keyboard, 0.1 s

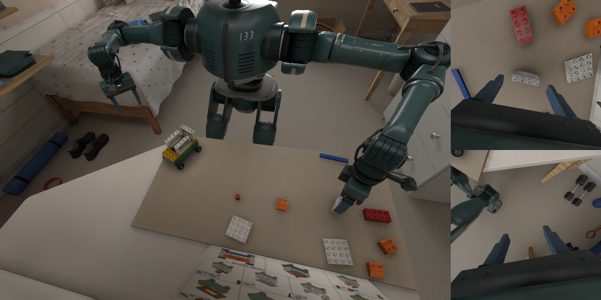R -430 522 655, 0 100 0, -85 0 -53, 69. L 304 575 254, 0 100 0, -61 0 -79, 88. Base. Camera 653, -6 79 61, 100 7 0

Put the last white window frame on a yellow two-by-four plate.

L> f8
